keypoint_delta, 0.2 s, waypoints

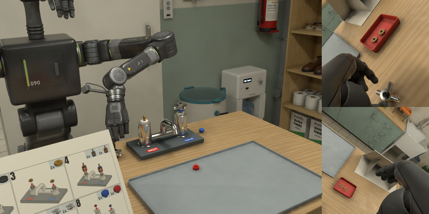R -282 61 1001, 0 100 0, 47 0 -88, 96, tips 15 -12 123, 21 106 124, 4 106 125, -13 107 122, -28 104 102. L -178 494 1018, -1 100 0, -10 0 99, 21, tips 15 -22 124, 15 -72 126, 6 -44 74, -10 -40 66, -22 -39 60. Camera 1402, -1 34 94, 100 4 0

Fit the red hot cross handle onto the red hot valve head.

R500500500500501501499501500 L500505500500499496499499505t500500500i500500500m500500500r500500500l501500500
